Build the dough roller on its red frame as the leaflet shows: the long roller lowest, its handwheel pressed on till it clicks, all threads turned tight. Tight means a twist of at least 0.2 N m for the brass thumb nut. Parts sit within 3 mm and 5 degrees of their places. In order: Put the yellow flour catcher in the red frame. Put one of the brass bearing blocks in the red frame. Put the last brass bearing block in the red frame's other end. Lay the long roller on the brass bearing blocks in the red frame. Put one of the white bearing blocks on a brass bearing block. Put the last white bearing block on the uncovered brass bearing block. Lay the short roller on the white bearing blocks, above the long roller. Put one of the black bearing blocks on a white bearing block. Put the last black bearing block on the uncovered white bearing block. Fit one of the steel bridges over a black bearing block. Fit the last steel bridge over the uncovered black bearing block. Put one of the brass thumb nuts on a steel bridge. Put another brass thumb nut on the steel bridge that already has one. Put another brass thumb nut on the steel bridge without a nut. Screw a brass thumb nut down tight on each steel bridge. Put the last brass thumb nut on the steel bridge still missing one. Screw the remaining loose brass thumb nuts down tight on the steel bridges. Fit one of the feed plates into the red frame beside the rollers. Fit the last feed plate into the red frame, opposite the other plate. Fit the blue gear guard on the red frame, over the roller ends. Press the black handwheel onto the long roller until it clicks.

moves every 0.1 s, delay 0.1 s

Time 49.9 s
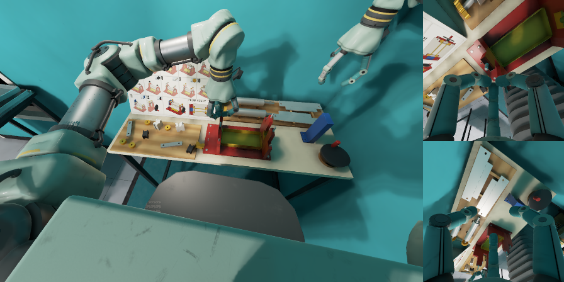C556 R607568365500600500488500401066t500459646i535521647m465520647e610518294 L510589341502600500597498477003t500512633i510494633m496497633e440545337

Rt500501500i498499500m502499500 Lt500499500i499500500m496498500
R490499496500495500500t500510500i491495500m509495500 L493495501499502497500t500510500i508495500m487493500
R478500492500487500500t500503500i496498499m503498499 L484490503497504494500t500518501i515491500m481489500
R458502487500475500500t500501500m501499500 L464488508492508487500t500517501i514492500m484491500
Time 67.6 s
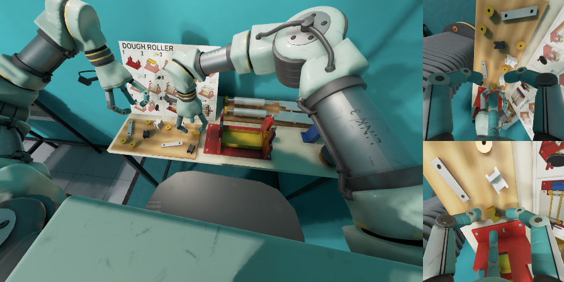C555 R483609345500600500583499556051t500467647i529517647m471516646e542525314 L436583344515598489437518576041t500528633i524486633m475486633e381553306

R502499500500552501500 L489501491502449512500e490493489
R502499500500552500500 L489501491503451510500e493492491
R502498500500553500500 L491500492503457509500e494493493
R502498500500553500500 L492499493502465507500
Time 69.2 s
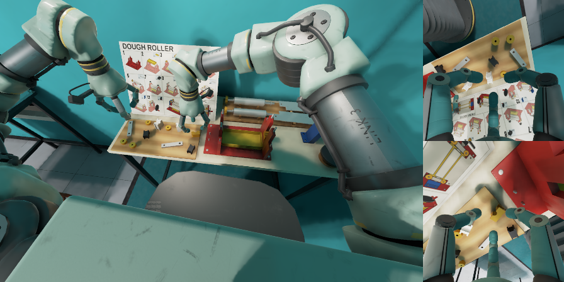C555 R485609347500600500521500402051t500467647i529517647m471516646e542525314 L429584341500600500400500500041t500528633i524486633m475486633e377548300

hold
hold
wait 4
R501506498500504501500
R501513498500507501500
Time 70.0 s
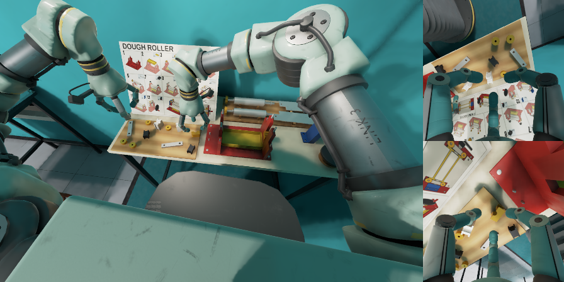C555 R485609347500600500518500402051t500467647i529517647m471516646e542525314 L429584341500600500400500500041t500528633i524486633m475486633e377548300

R501518498500507501500
R501518498500505500500
R501517498
R501515499501501500500
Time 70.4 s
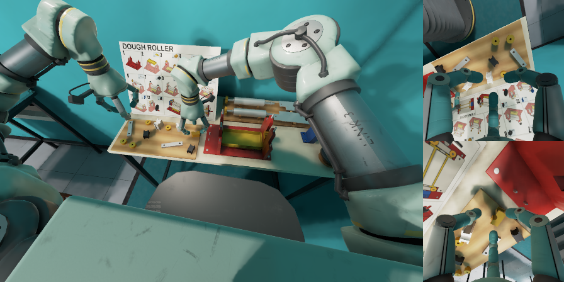C555 R485615347500600500512500401051t500467647i529517647m471516646e542528315 L429584341500600500400500500041t500528633i524486633m475486633e377548300

R501513499
R501510499
R501506498
hold
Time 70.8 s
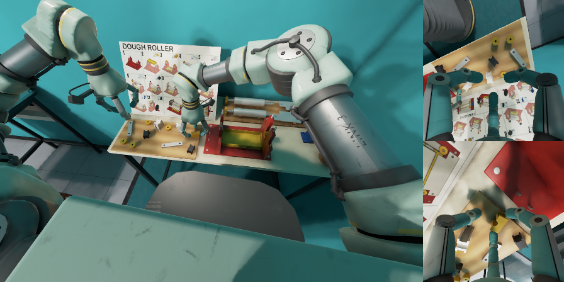C555 R485619347500600500511500401051t500467647i529517647m471516646e542531316 L429584341500600500400500500041t500528633i524486633m475486633e377548300

hold
Rt500504500i497498500m503498500
Rt500505500i496498500m504498500
Rt500505500i496498500m504498500
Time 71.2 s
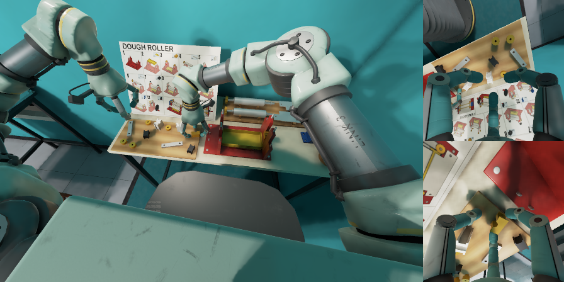C555 R485620347500600501511501401047t500469647i528516647m473516646e542531316 L429584341500600500400500500041t500528633i524486633m475486633e377548300

Rt500505500i496498500m504498500
Rt500505500i496498500m504498500
Rt500505500i496497500m504498500
Rt500505500i496497500m504498500
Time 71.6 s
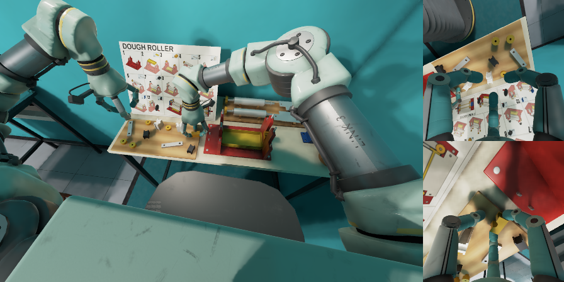C555 R485620347500600501511501401036t500476647i523514647m478513646e542531316 L429584341500600500400500500041t500528633i524486633m475486633e377548300

Rt500505500i496497500m504498500
Rt500505500i500501500m499500500
Rt500505500
Rt500505500
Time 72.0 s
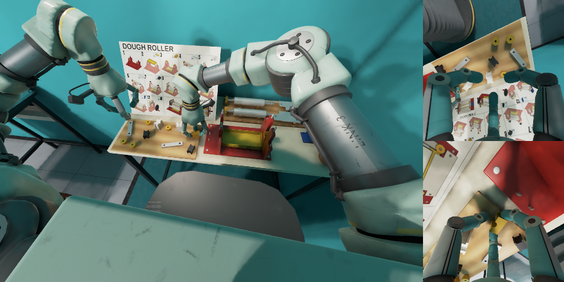C555 R485620347500600501511501401030t500482647i522512647m478512647e542531316 L429584341500600500400500500041t500528633i524486633m475486633e377548300

Rt500505500
Rt500505500m501500500
Rt500505500
Rt500505500
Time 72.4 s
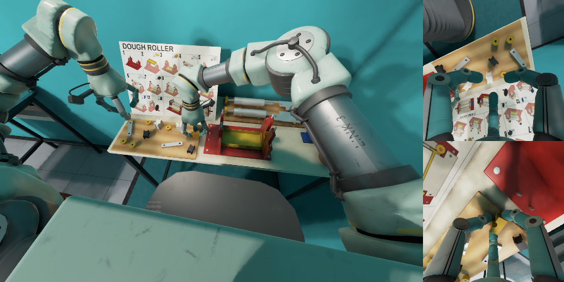C555 R485620347500600501511501401026t500488647i522513647m478513647e542531316 L429584341500600500400500500041t500528633i524486633m475486633e377548300

Rt500505500
Rt500505500
Rt500502498i495497498m505497498
Rt500504496i491495496m509495496
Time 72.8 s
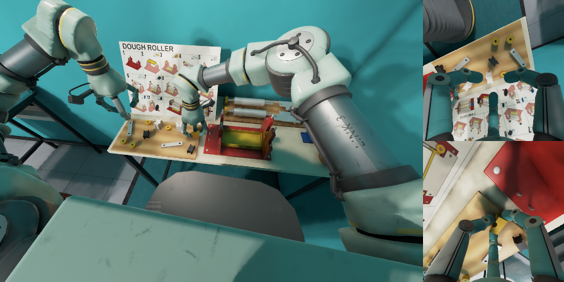C555 R485620347500600501511501401022t500494647i522513647m478512647e542531316 L429584341500600500400500500041t500528633i524486633m475486633e377548300

Rt500505496i488493495m512494495
hold
hold
hold
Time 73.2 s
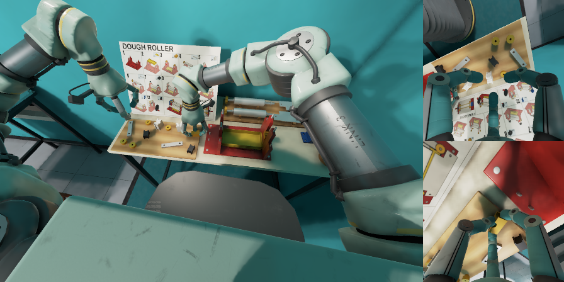C555 R485620347500600501511501401018t500497644i522510646m479510646e542531316 L429584341500600500400500500041t500528633i524486633m475486633e377548300

hold
R501489499
R500480498
R497474493501495504500
R493476487502489508500
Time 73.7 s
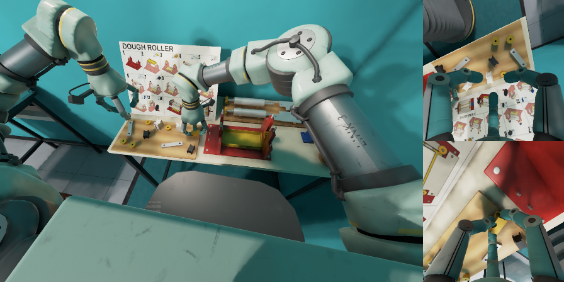C556 R485618347500600500511501401017t500497644i522510646m479509646e542530315 L429584341500600500400500500041t500528633i524486633m475486633e377548300

R486483476503479516500
R479489467504470522500
R473493459507463527500
R470494457511460530500
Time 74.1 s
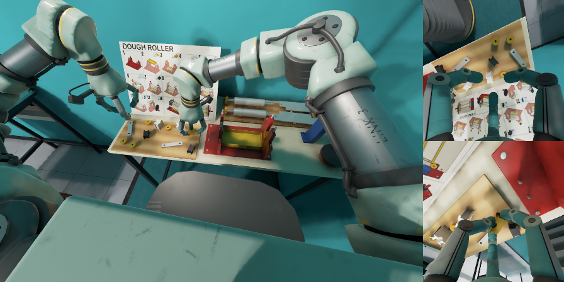C555 R481612342487599502528506404017t500497644i522510646m479509646e550527316 L429584341500600500400500500041t500528633i524486633m475486633e377548300

R467495459514460531500
R464495465517461532500
R459497478521462531500
R454498490524464532500 L501499499
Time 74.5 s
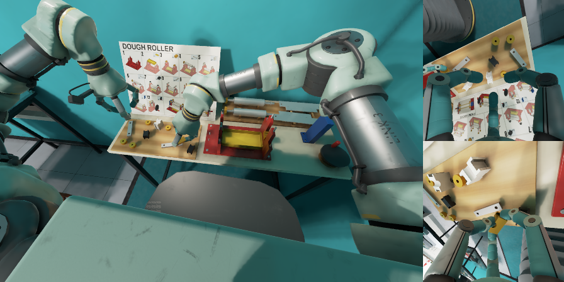C555 R470611330455590502560531426017t500497644i522510646m479509646e561533317 L429584341500600500400500500041t500528633i524486633m475486633e377548300

R451500501528467531500
R450500507530470531500
R453500509530474529500
R458501509527478526500
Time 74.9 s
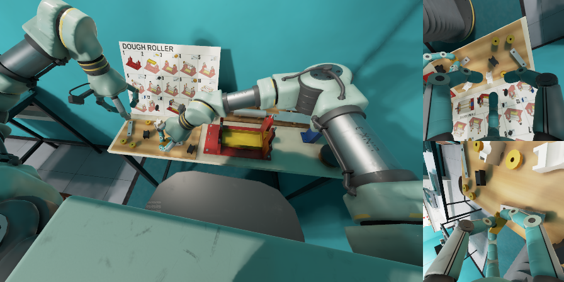C555 R454610328428569501564568464017t500498644i522510646m479509646e563549318 L429584341500600500400500500041t500528633i524486633m475486633e377548300

R468505507521485520500
R478510505515490514500
R488512502509495508500
R495512500
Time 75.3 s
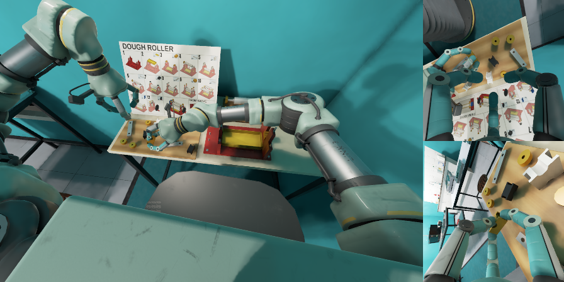C555 R442611331413550500550587496017t500498644i522510646m479509646e560565316 L429584341500600500400500500041t500528633i524486633m475486633e377548300

hold
R502511500
R504510503
L502500505499500501500
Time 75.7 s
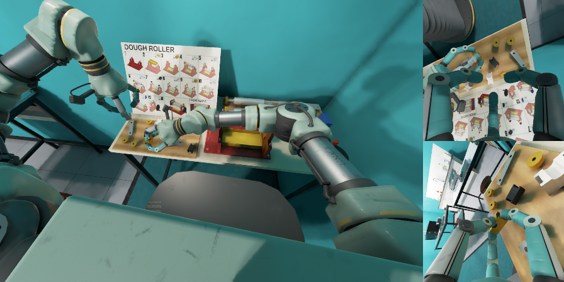C555 R440612333411546500546589502017t500498643i522509646m479509646e559570318 L430584342500600501400500500041t500528633i524486633m475486633e377549303

L502500504
hold
hold
R504505503498504497500e498489503
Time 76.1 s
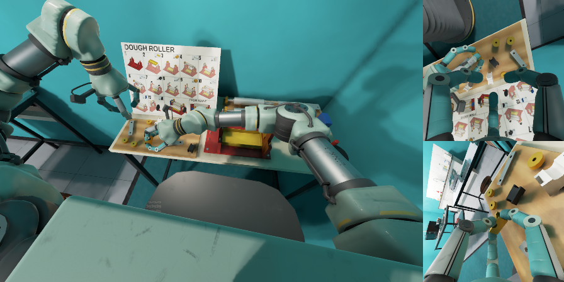C555 R439612333411546500546589502017t500498643i522509646m479509646e559570318 L430584342500600500400500500041t500528633i524486633m475486633e378548304

R503499501498507495500e497479505
R502493501498510494500
R498486500499513493500
R494492496499517492500e489504499
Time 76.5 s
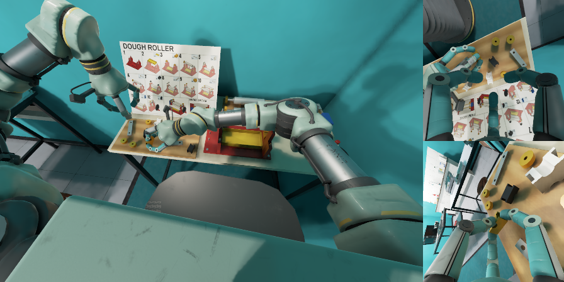C555 R440612332413550504550587497017t500498643i522509646m479509646e558566317 L429584342500600499400500500041t500528633i524486633m475486633e377548302

R493497495500517493500
R494502498500514495500 L500497495
R497506501
R500508502
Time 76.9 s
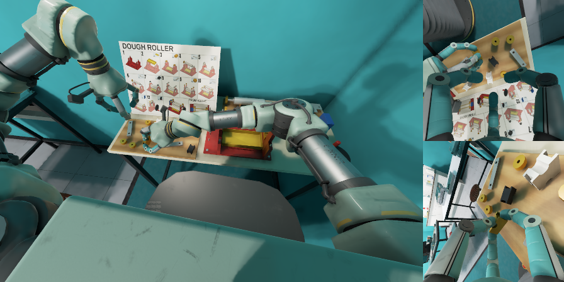C555 R438611331419556517555583488017t500498643i522509646m479509646e555568316 L429584341500600500400500500041t500528633i524486633m475486633e377548301

R501507501
hold
hold
hold
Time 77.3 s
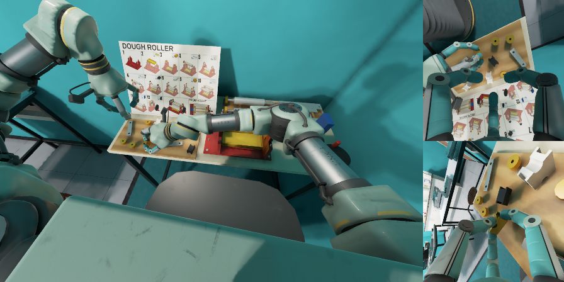C556 R438614331420557520555582486017t500498643i522509646m479509646e554570315 L429584341500600500400500500041t500528633i524486633m475486633e377548301

hold
hold
hold
R501501499
R501503499
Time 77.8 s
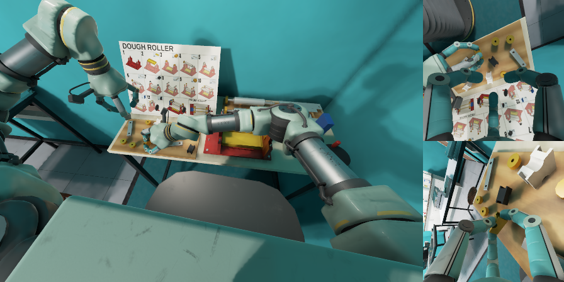C555 R438614331420557520555582486017t500498643i522509646m479509646e554570315 L429584341500600500400500500041t500528633i524486633m475486633e377548301

R501505498
R501505498
R501505498
R501504499
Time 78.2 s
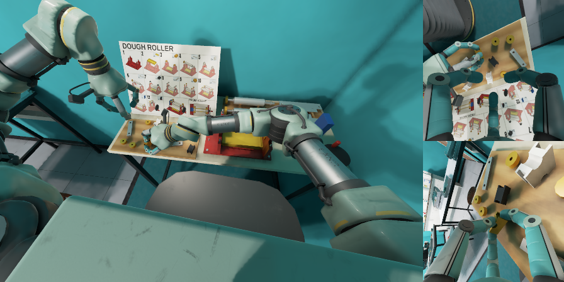C555 R438616331420557520555582486017t500498643i522509646m479509646e554572315 L429584341500600500400500500041t500528633i524486633m475486633e377548301

R501503499
Rm511496496
Rt500493501i493499497m506499497
Rt500478503i502504499m498504499
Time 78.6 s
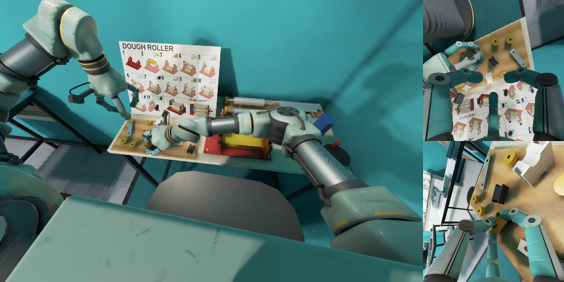C555 R438617332420557520555582486017t500498643i522509646m479509646e554573315 L429584341500600500400500500041t500528633i524486633m475486633e377548301

Rt500470503i508508500m492508500
Rt500476502i509508501m491508501
R501497498m492505501
Rm496502501
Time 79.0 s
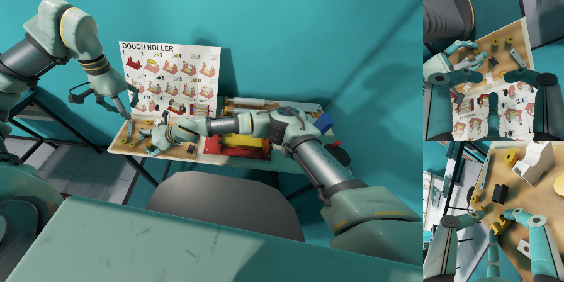C555 R438617332420557520555582486046t500470647i527515646m473515646e554573315 L429584341500600500400500500041t500528633i524486633m475486633e377548301

R501497499i503502501m497502501
hold
R501497499
Rm500501500
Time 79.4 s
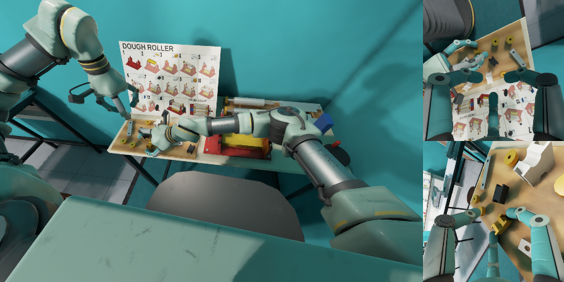C555 R438617332420557520555582486054t500465647i530517647m469517647e554572315 L429584341500600500400500500041t500528633i524486633m475486633e377548301

R501497498m501500500
R501497498i499500500
hold
R500496499
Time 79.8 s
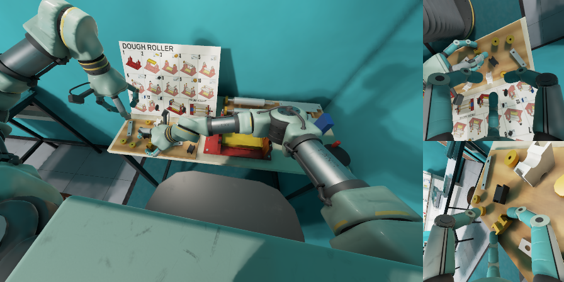C555 R438616331420557520555582486055t500465647i531518647m470518647e554572315 L429584341500600500400500500041t500528633i524486633m475486633e377548301

R500489499
R500481499
R501475498
R501473498
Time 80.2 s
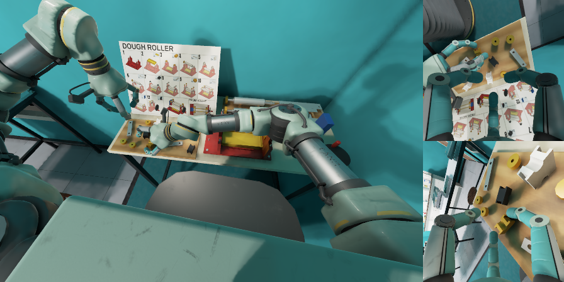C555 R438613332420557520555582486054t500465647i530518647m470518647e554571315 L429584341500600500400500500041t500528633i524486633m475486633e377548301

R501477498
R501482498
hold
R501494499
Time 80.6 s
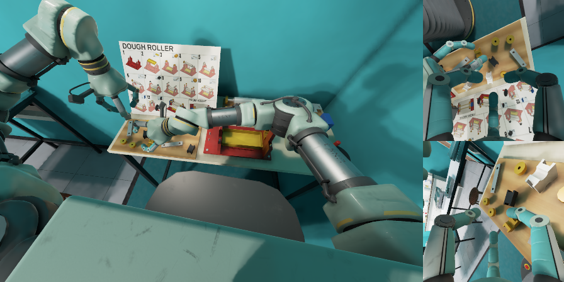C555 R438607331420557520555582486054t500465647i530518647m470518647e555566316 L429584341500600500400500500041t500528633i524486633m475486633e377548301

hold
hold
hold
R510492500499502499500t500496500i503501500m497501500e507489502
R521485503497503497500t500494500i505503500m495503500
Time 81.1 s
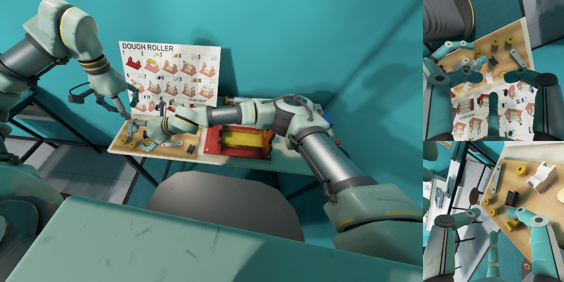C555 R438606331420557520555582486054t500465647i530518647m470518647e555565317 L429584341500600500400500500041t500528633i524486633m475486633e377548301

R537474506493505495500
R550465508490507493500 L502499498
R560458510488509492500 L506505494500503500500
R566454511487509491500 L512514489500507500500
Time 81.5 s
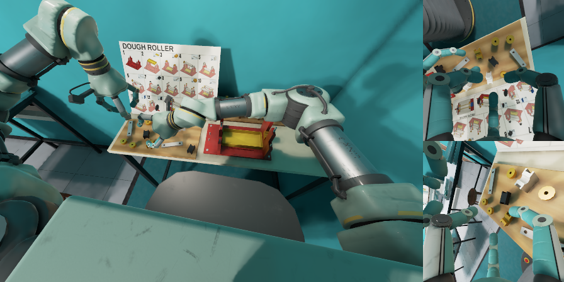C555 R447601333424561520558579479065t500460647i535520647m465520647e562557318 L429584341500600500400500500041t500528633i524486633m475486633e377548301

R569453512487510490500 L521526482500513500500
R570454512486510490500 L527536477500516500500
R573458512486510489500 L528542475500517500500
R575464513487511490500 L524544478500515500500
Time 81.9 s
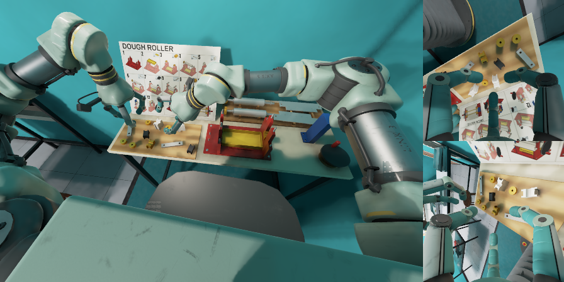C555 R467587338432571519562569462066t500459647i535521647m465521647e577541316 L434591337499600500401499510041t500528633i524486633m475486633e377552301

R578472514488511489500 L517540484500510500500
R580479515488512489500 L510534491
R581485515489512489500 L504525495500502499500
R582489515489513489500 L501516498
